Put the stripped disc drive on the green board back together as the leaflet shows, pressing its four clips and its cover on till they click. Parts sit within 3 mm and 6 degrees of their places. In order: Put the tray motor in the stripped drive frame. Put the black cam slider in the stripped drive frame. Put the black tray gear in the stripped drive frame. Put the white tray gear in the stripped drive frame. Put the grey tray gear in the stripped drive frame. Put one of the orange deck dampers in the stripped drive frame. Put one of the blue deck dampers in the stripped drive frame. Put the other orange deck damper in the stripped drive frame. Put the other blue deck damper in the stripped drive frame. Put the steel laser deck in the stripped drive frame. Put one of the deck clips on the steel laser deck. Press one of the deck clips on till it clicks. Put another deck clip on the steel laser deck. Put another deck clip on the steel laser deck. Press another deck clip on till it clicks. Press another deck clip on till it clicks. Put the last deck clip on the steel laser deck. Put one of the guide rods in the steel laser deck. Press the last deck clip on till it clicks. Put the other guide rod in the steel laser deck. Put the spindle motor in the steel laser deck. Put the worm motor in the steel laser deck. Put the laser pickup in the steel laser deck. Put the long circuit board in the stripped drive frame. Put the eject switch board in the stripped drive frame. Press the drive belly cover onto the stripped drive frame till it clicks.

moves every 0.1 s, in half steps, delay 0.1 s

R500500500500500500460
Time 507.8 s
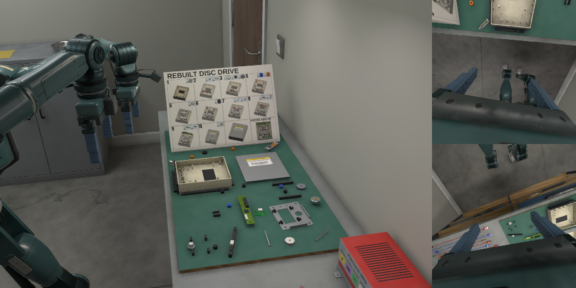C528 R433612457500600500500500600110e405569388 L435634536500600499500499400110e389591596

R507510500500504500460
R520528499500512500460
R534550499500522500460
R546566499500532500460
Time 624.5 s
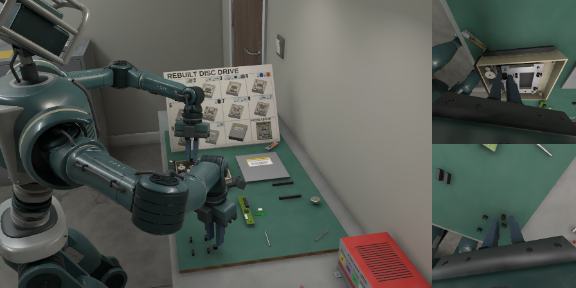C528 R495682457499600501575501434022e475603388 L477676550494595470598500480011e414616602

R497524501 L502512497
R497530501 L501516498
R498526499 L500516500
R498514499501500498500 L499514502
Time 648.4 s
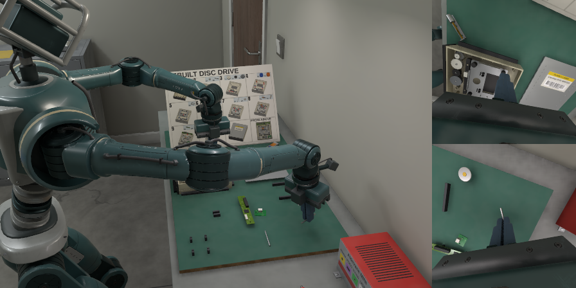C528 R557679475514598512563500423002e495606422 L495672556500600500597500523000e428609587

R421494573500518500500 L489448598
R420494572502520501500 L490454603
R420492575502520501500 L490454603
R422494576500520500500 L490458603
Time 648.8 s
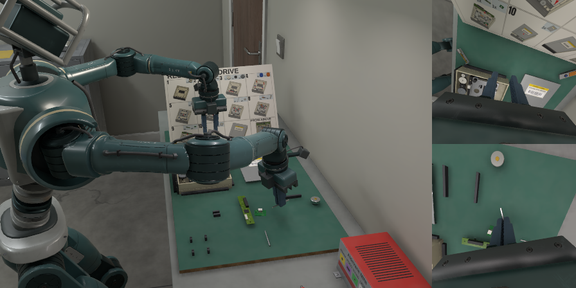C528 R542677489514598510554501416003e495602423 L493662573501600500597500523027e421603596

R423494574500518500500 L490462599
R421494573502518501500 L491478580
R420494575502520501500 L494494556
R420494575500520500500 L497502529
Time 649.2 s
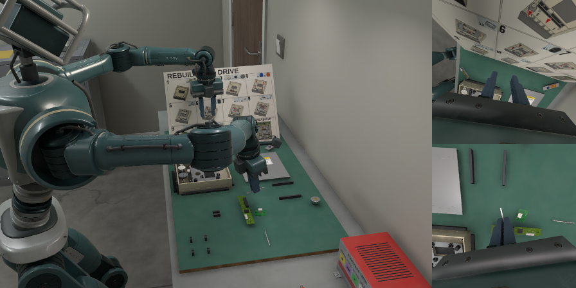C528 R526676504515598508542501409003e496600431 L491654593501600499597500523030e416600601

R420494575499518502500 L500502512
R421494573499518502500 L499500502
R421496573502518501500e496488576
R422500571502518501500e492492578
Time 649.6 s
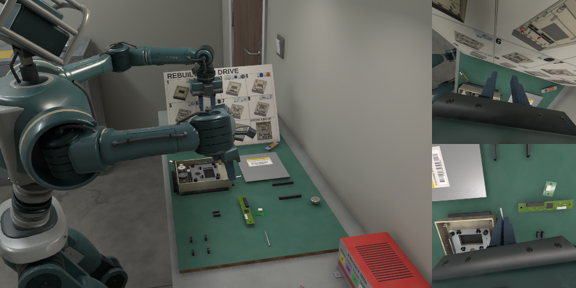C528 R507675521516599505528500404003e497599445 L491654597500600500597500523030e415601601

R428504566500518500500
R443510551500516500500
R462514537500510500500
R481512518
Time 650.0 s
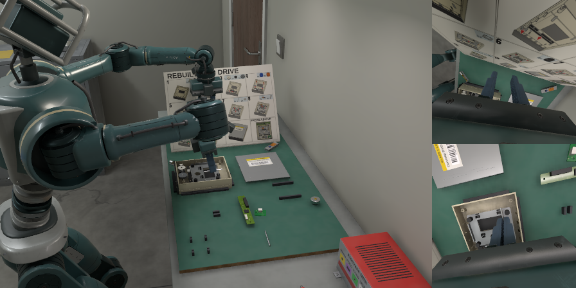C528 R493676533516599503516500401003e495598460 L491654597500600500597500523030e415601601

R494506506502502501500
hold
hold
hold
